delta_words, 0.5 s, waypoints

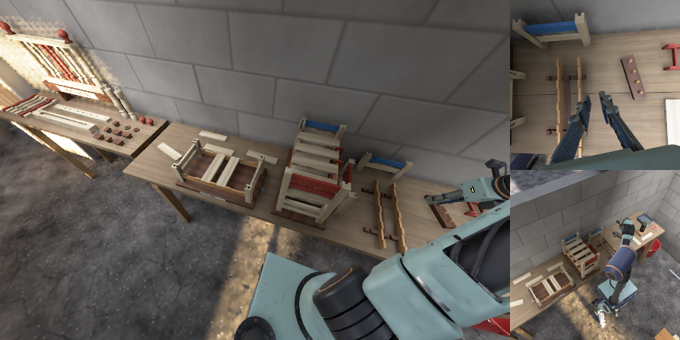R 673 566 290, 2 96 29, 99 1 -10, 22. Base. Camera 713, 0 80 61, 100 0 0

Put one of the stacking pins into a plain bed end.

R right 136 down 58 near 33 tipaway 3 ccw 2 tipright 1 B500500500
